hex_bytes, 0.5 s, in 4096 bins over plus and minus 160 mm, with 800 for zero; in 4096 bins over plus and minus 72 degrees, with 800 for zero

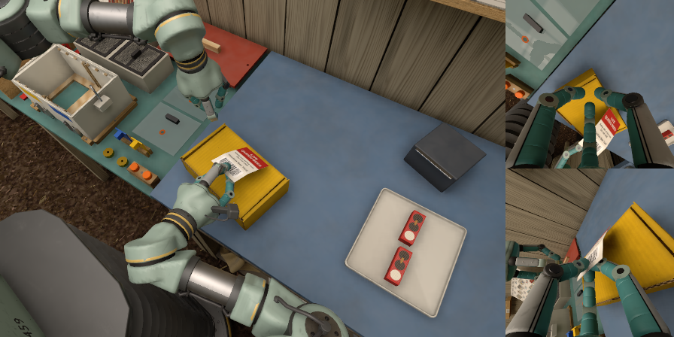R -89 590 307, 42 35 84, -21 93 -28, 0, tips 0 -9 146, 5 2 146, -6 2 146. L -123 569 461, 8 99 6, 74 -10 67, 18, tips 0 17 147, 15 -8 146, -15 -9 147. Base. Camera 1524, -5 88 47, 100 5 0

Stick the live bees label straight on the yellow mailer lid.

80896480C8027FE807F128008008008008008008008008003D87BE8E48038017F1DE7800800800800800800800800800800800800
